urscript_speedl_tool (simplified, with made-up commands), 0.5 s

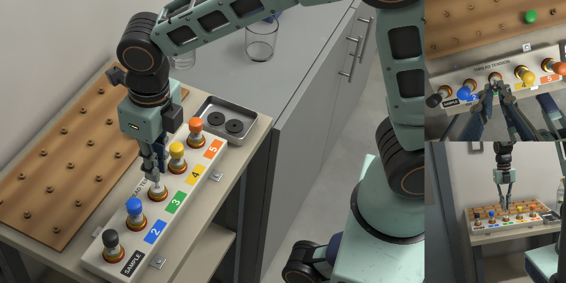R -91 852 678, 0 100 0, 47 0 88, 12. Camera 961, 1 76 65, 100 -1 0

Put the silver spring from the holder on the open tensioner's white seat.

speedl(in_tool([-0.001, -0.001, 0.016, 0.00, 0.00, 0.00]), a=5)
rq_move(238)
